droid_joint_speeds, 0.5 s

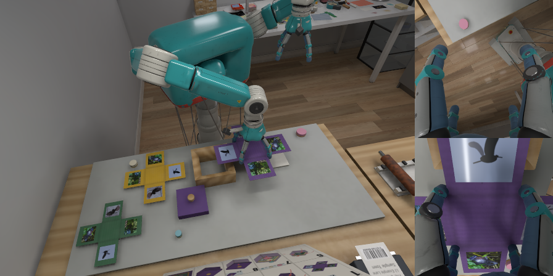R joints 113 33 -111 84 121 -63 -54, 490 -78 104, -1 1 -100, -41 91 1, 126, tips 0 -70 123, 70 0 123, 0 70 123, -70 0 123. L joints 116 70 -74 114 -54 98 -18, 351 205 326, 0 0 -100, 0 -100 0, 126, tips 0 73 123, 73 0 123, 0 -73 123, -73 0 123. Torso joints 401. Base. Camera 911 -437 729, -64 29 -72, 49 87 -9

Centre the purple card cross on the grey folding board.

[0.08, 0.64, -0.20, 0.69, -0.23, 0.16, 0.01, 0.12, 0.000, 0.000, 0.000, 0.000, 0.000, 0.000, 0.000, 0.000, 0.000, 0.000, 0.000, 0.000, 0.00, 0.00, 0.00, 0.00, 0.00, 0.00, 0.00, 0.00, 0.000, 0.000, 0.000, 0.000, 0.000, 0.000, 0.000, 0.000, 0.000, 0.000, 0.000, 0.000, -0.002, 0.000, 0.000, 0.000]
